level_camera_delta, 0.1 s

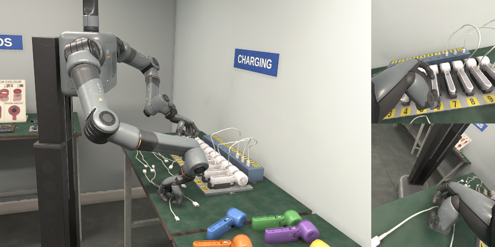R -29 629 1182, 1 100 -1, -75 1 66, 9, tips 17 29 107, 25 64 108, 6 44 75, -13 41 67. L 37 487 1544, 21 91 -37, -84 -2 -54, 15, tips 17 -24 107, 26 -68 109, 6 -44 75, -13 -40 67. Base. Camera 627, 1 25 97, 100 -5 0

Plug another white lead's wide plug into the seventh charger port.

R500502500500500500497t501503501i499497501m500500500r500500500 L501500500500500500501t500500500i500500500m500500499r500500500 B500500500
